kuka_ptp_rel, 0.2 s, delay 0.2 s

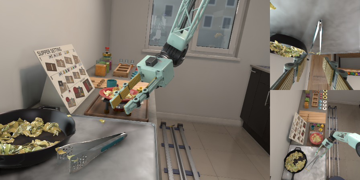R joints 69 53 97 48 81 25, 492 -523 142, 51 72 -46, -82 58 0, 52. Torso joints 145. Base. Camera 432 129 385, 4 -96 -28, -99 -6 9

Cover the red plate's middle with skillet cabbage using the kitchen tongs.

END
